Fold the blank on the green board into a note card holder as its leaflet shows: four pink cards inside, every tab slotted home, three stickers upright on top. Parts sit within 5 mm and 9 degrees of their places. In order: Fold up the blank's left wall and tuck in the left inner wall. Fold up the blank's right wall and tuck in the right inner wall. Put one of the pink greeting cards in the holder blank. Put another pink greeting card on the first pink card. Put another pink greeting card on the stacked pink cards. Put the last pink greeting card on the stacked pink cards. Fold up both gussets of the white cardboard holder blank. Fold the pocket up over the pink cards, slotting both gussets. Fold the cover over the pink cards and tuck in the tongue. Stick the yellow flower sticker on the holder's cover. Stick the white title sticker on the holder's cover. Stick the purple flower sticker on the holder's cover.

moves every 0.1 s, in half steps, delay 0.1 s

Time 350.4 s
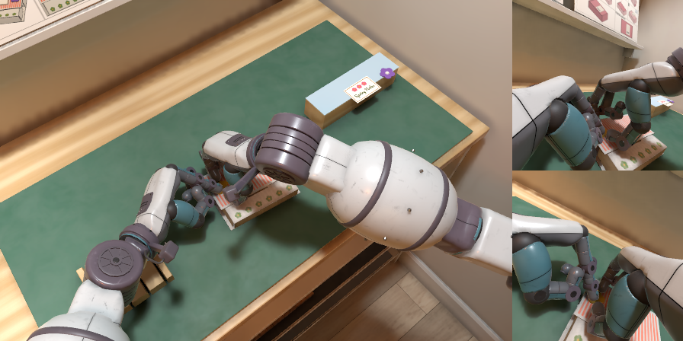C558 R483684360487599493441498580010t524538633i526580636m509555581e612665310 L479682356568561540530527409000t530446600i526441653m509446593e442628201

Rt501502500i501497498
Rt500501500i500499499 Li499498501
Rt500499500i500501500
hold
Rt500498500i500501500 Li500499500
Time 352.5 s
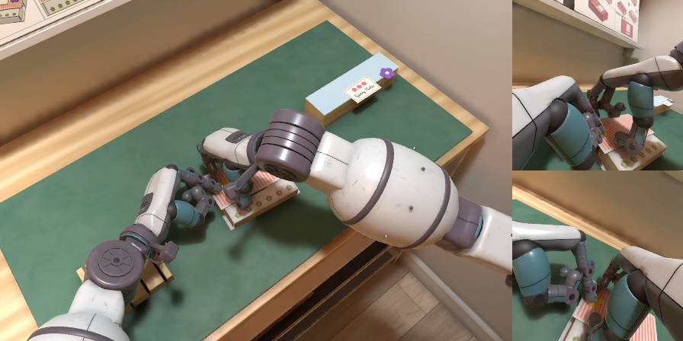C558 R483682360487599494441497580031t524521633i525590635m509555593e611665310 L479682356568561540530527409000t530446600i526440654m509446593e442628201

R498480499
hold
Li500501500
hold
hold
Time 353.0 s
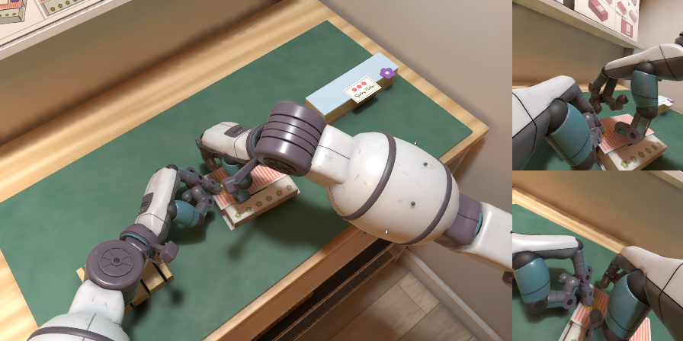C558 R483678360487599494441497580027t524525633i525590635m509555593e610664311 L479682356568561540530527409000t530446600i526440654m509446593e442628201

Re486510476
Re474518451
Re466522439 Li500502499
Re464520438
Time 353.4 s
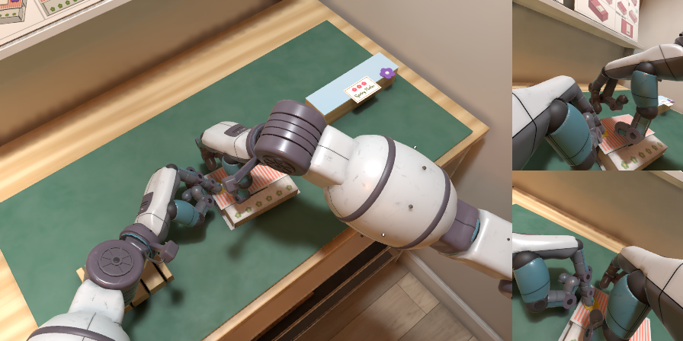C558 R483678360487599493440497580027t524525633i525590635m509555593e608666306 L479682356568561540530527409000t530445600i526440654m509446593e442628201

Re462518437 Li500503499
Re460514436 Li499500500
Re462510444 Li500501500
Li500502499
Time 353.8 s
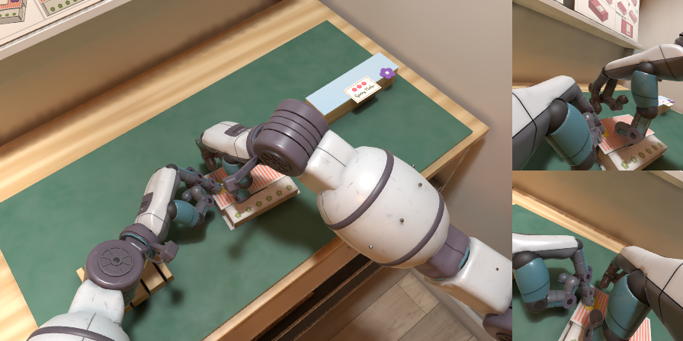C558 R483678360486599493440497580027t524525633i525590635m509555593e600670293 L479682356568561541530527409000t530445600i526440654m509446593e442628201

Li500503499
L500504500
R500502500
hold
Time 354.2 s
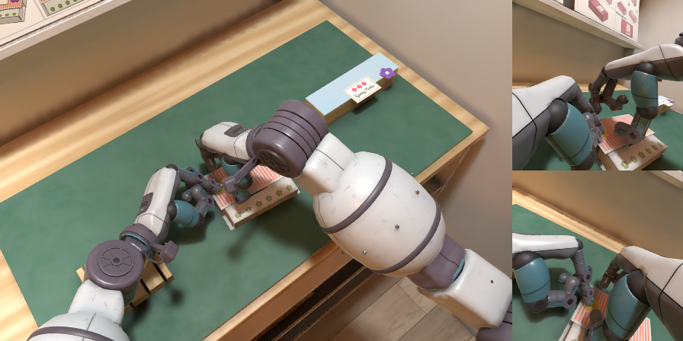C558 R483678360486599494441497580027t524525633i525590635m509555593e597670289 L479682356568561541530527409000t530445600i526441654m509446593e442628201

R500500500t500501500i500499500
R510484507503500499500e517496521 L496492498
R526464516506500501500e547490558 L492476499
R549462533511500505500i500499500e589484585 L488456508i500501500
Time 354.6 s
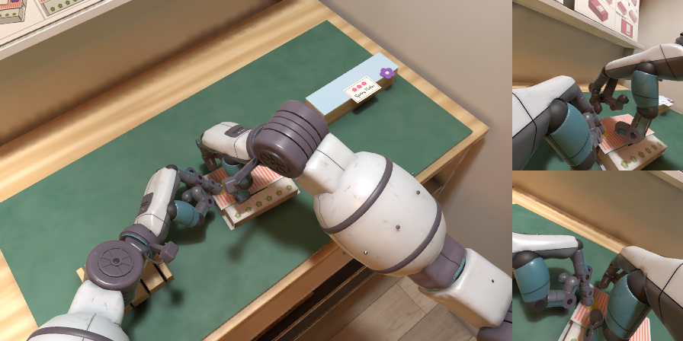C558 R483677360487599494441497580026t524526633i525589635m509555593e599670291 L479682356568561540530527408000t530446600i526441654m509446593e442627201

R574482546512500508500t500503499i500497499m500500499e612490567 L491448516e471452516
R589496555513502510500t500502500i500498500m500500501e613498531 L494458515i500499500
R593500557515502511500t500502500i500498500m500499500 Li500499500
R589502555517500512500t500499501i500500501m500500501 Li500499500
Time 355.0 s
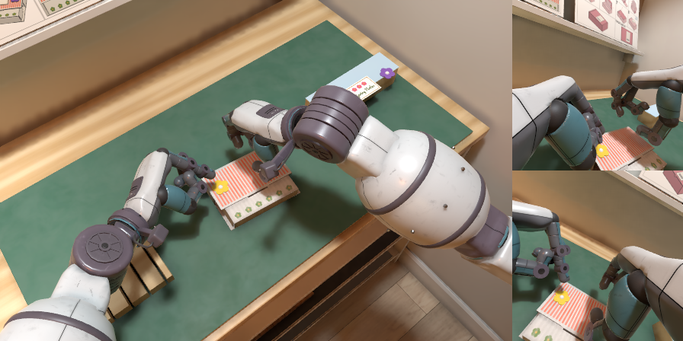C558 R497672370482598504442486580023t524528633i525587635m509555592e619668304 L477672358568562540530527409000t530446600i526440654m509446593e437619203

R589498557517500510500t500499500i500499500
R590498558517500510500t500502499i501497499m500500499
R592500558517502510500t500502500i500499500m499500500
R590504558517502510500t500501500i500499500m500500499
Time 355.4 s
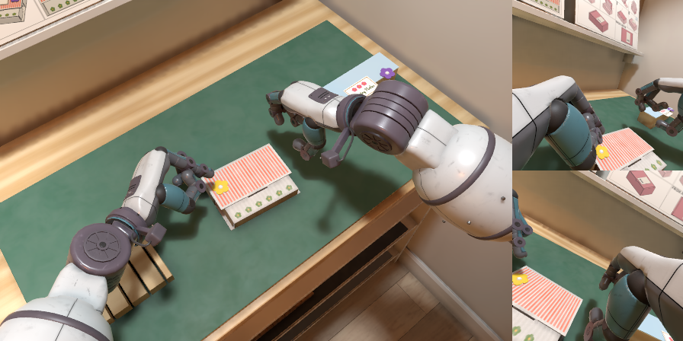C558 R516671382475595517443471577022t524528633i525586635m509554593e641667303 L477672358568562540530527408000t530446600i526440654m509446593e436618203

R589502557517500510500m500500501
R590500558517500510500t500501500
R590500558517502510500t500502499i501497499m500500499
R590502558517502510500t499501500i500499500m500500499
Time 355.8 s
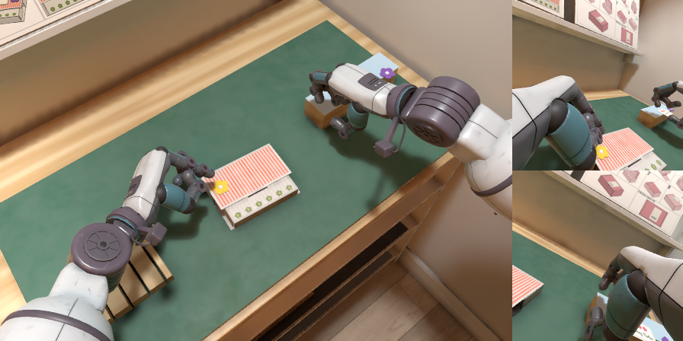C558 R535671395468590529446458573020t525530633i525585635m508554593e661663301 L477672358568562540530527408000t530446600i526441653m509446593e436619203

R589502557517502510500t500501500i500499500
R585506555517502510500t500504500i500497500m500500498
R576510551516500509500t500501501i500500501m500500501
R556522542512500508500t500501500i500498500m500500501
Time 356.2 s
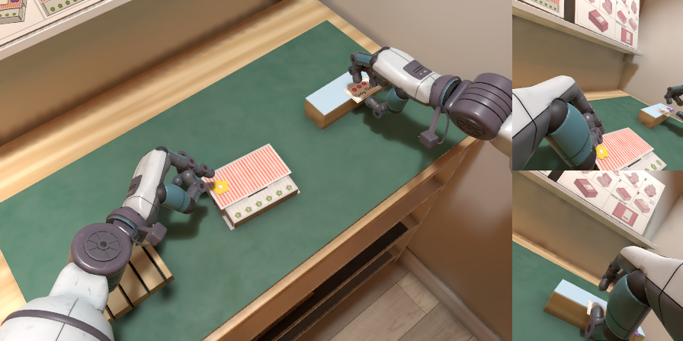C558 R554670408462583540451445567017t524532633i526583635m508554592e676657298 L477672358568562540530527408000t530446600i526441653m509446593e436619203

R532534532509502504500i500501500
R514532517
Ri500501500
R502502501500500500500
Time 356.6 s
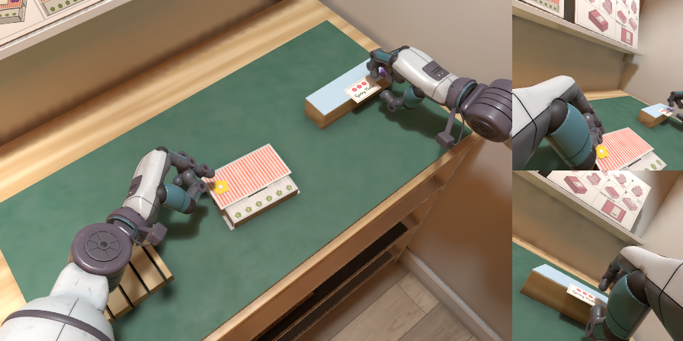C558 R562676415459579546453439564015t524533633i526583635m508554593e681655296 L477672358568562540530527408000t530446600i526441653m509446593e436619203

R500500500
hold
hold
L499500502
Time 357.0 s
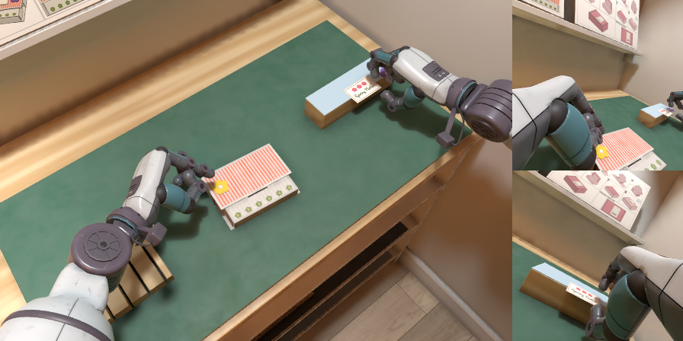C558 R562676416459579546453439564016t524533633i526583635m508554593e681655296 L477672358568562540530527408000t530446600i526441653m509446593e436619203

hold
hold
hold
Re492508492
Re477520479
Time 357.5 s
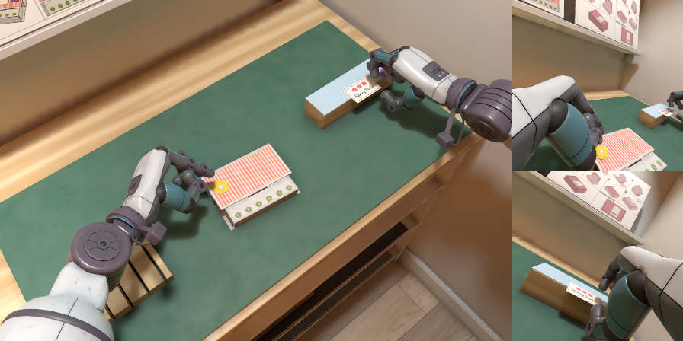C558 R562676416459579546453439564016t524533633i526583635m508554593e681655296 L477672358568561540530527408000t530446600i526441653m509446593e437619203

Re464530469
Re458534466
Re454534464
Re450534465
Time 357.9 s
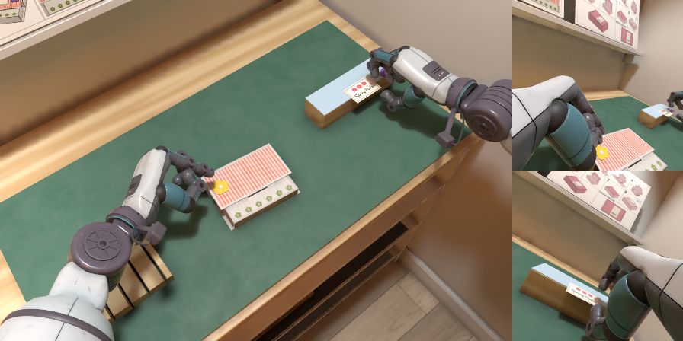C558 R562676416459579546453439564016t524533633i526583635m508554593e674661291 L477672358568562540530527408000t530446600i526441653m509446593e437619203

Re444532464
R498504499e440532462
Re436532463
R501502498e429530462
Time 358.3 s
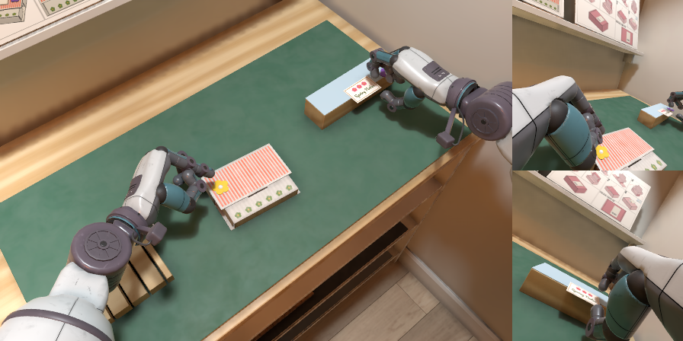C558 R562676416459579546453439563016t524533633i526583635m508554593e663667284 L477672358568561540530527408000t530446600i526441653m509446593e437619203

Re436526467
hold
hold
hold
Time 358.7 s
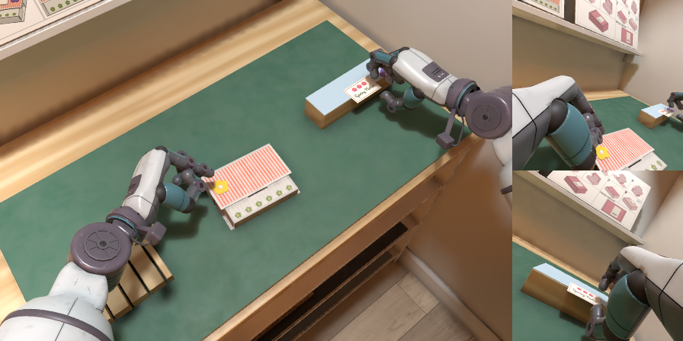C558 R562676415459579546453439563016t524533633i526583635m508554593e651672278 L477672358568561540530527408000t530446600i526441653m509446593e436619203

hold
hold
R498514504499502502500
R496524509
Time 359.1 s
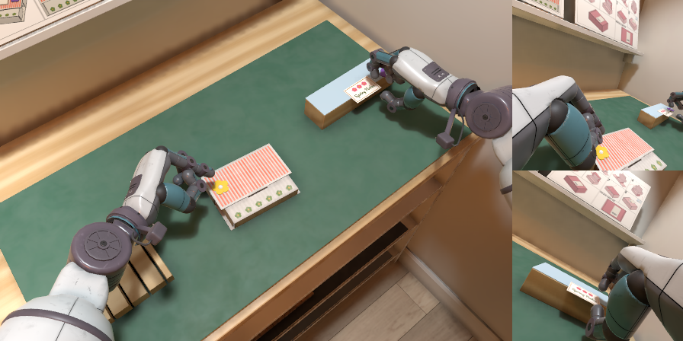C558 R562676415459579546453439564016t524533633i526583635m508554593e651672278 L477672358568562540530527408000t530446600i526441653m509446593e436619203

R492522514
R490512517t500501500i500499500
R492504512t500500501
R498498504t500502500i500498500m500500498
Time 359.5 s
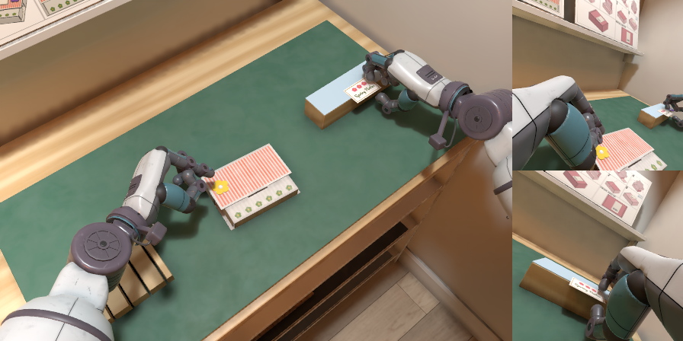C558 R561680418459579546454438564016t524533633i526583635m508554593e650672279 L477672358568562540530527408000t530446600i526441653m509446593e436619203

R501496498t500501500i500499500m500500501
R502496496t500504500i501496500m500500501
R502498496t500504500i501495500m500500501
R503498499t500505500
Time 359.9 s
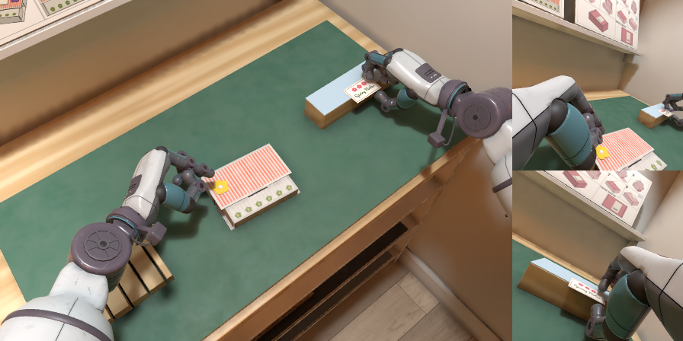C558 R560680418459579546454439564013t525535633i526581635m508554593e650672280 L477672358568561540530527408000t530446600i526441653m509446593e436619203

R503496499t500507500i500495500
Rt499502500i500496500
R501498498i500495500
R501498498t500501500i501495500
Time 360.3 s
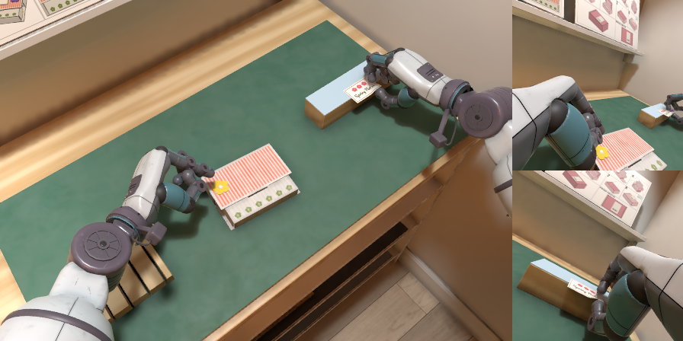C558 R561679418459579546454439564003t524541633i527575635m508554593e650672279 L477672358568561540530527408000t530446600i526441653m509446593e436619203

Rt500503500i500495500
Rt500504500i500495500
Rt500505500i500495500
Rt500504500
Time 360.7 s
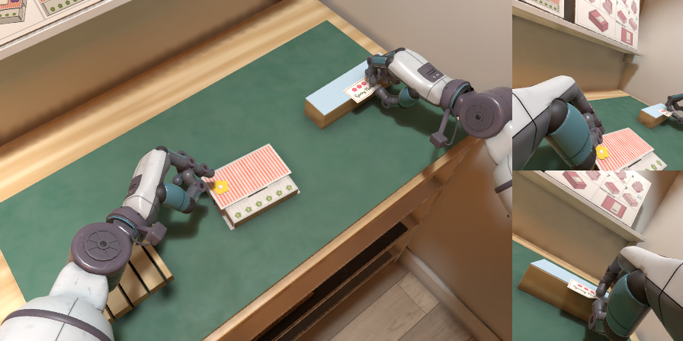C558 R561679418459579546454439564000t524543633i527569635m509554593e650672279 L477672358568561540530527408000t530446600i526441653m509446593e436619203

Rt500504500i500497500
Rt500504500i500501500
R500500500t500504500
Rt500505500
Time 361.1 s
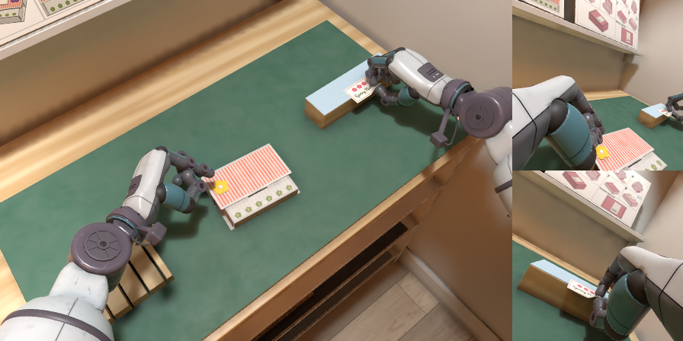C558 R561678418459579546454438564000t524547633i527567636m509554593e650672279 L477672358568561540530527408000t530446600i526441653m509446593e436619203

Rt501501499i501496499m500500499
Rt501501498i501494497m500500496
Ri501493497
Rt501503498m500500496
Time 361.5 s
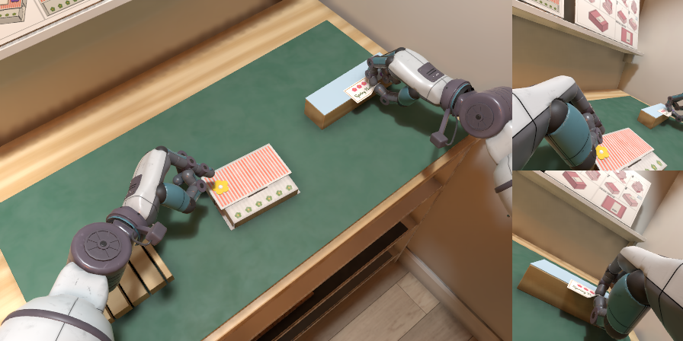C558 R561678418459579546454439564000t524549633i528567636m509554592e650672279 L477672358568561540530527408000t530446600i526441653m509446593e436619203

Rm500500496
Rt500504498m500500496
R501498498m500500496
R501494498m500500496
